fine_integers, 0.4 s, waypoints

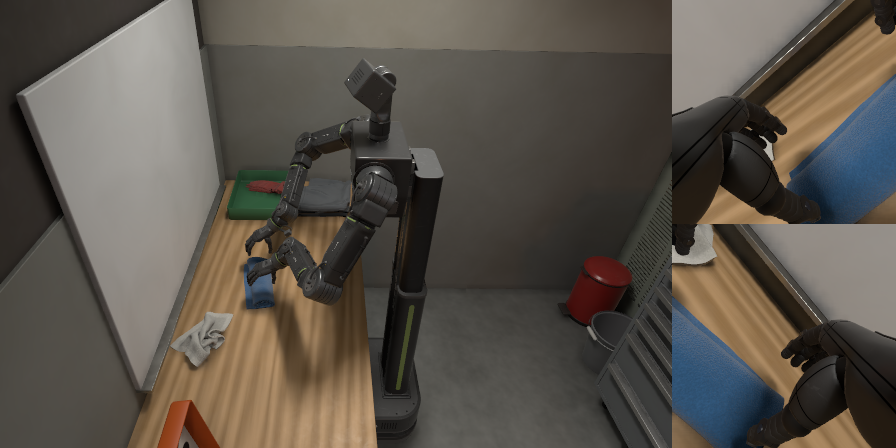R 477 -109 97, 13 6 -99, 95 30 14, 70, tips 13 -2 105, 18 81 105, 3 80 105, -11 81 102, -23 81 89. L 447 58 98, 14 -2 -99, -99 -7 -14, 70, tips 12 2 104, 18 -81 106, 3 -81 105, -11 -81 102, -23 -80 89. Base. Camera 214 1279 1254, -2 -81 -59, -100 1 2
47696,-10923,9698,18140,24723,1846,7012,1273,-221,10462,1774,8063,10503,314,8039,10518,-1058,8126,10203,-2342,8117,8931,44657,5754,9787,-22266,20851,-1785,6967,1242,165,10418,1759,-8072,10566,320,-8053,10521,-1057,-8065,10206,-2296,-8012,8943,0,0,0

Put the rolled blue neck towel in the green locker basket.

47565,-10328,9644,18182,24563,1951,6134,1273,179,10462,1774,7463,10503,314,7539,10518,-1058,7626,10203,-2342,7717,9132,44537,6866,10321,-22251,20925,-1732,6917,1266,150,10472,1751,-8021,10583,325,-8055,10517,-1052,-8080,10205,-2345,-7938,8982,2,2,0
